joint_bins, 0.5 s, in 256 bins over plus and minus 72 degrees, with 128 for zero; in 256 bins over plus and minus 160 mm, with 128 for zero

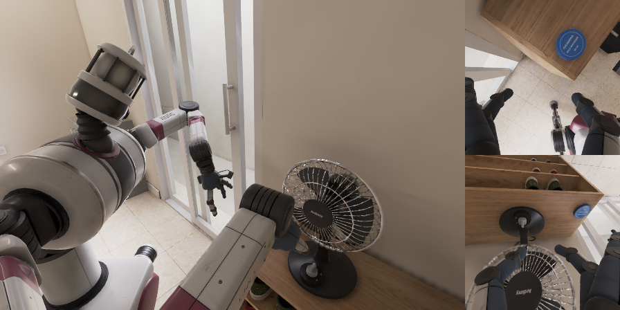R joints 124 45 101 103 -85 -64 -87, 719 -92 221, 25 54 -81, -82 56 12, 46, tips 0 -36 145, 23 103 129, 0 28 147, -23 103 129. L joints 149 62 59 143 -107 -70 157, 528 227 109, 24 -5 -97, -26 -97 -1, 98, tips 0 58 145, 23 -103 129, 0 -57 147, -23 -101 131. Torso joints 14. Camera 623 -503 629, -4 92 -39, 100 2 -5

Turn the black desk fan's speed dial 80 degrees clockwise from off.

106 116 136 86 149 138 52 82 128 132 128 128 129 128 128 133 129 128 129 128 129 128 128 129 128 128 128 199 128 128 128 128 128 128 128 128 128 128 128 128 127
